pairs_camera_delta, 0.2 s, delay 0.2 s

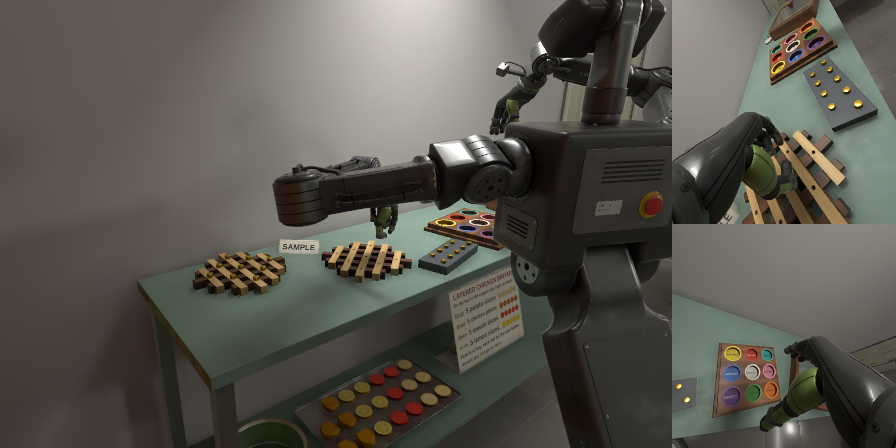R 476 -255 1245, 0 95 33, -22 -32 92, 96, tips 15 -12 123, 21 106 124, 4 106 125, -13 107 122, -28 104 102. L 133 35 1167, 2 95 30, -48 27 -83, 13, tips 17 -27 106, 17 -67 107, 6 -44 74, -10 -40 66, -22 -39 59. Base. Camera 484, 0 -95 -32

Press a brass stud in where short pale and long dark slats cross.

R: position x=+0 y=+0 z=+0 rotation rx=+0.0 ry=+0.0 rz=+0.1 thumb thumb_x=+0 thumb_y=+0 thumb_z=+0 | L: position x=+7 y=+1 z=+0 rotation rx=+0.0 ry=+5.2 rz=+1.7 thumb thumb_x=+0 thumb_y=-1 thumb_z=+0 index index_x=-1 index_y=+0 index_z=+0 middle middle_x=+0 middle_y=+0 middle_z=+0 ring ring_x=+0 ring_y=+0 ring_z=-1 little little_x=+0 little_y=+0 little_z=+0 | base forward=+0 left=+0 turn_left=+0.0
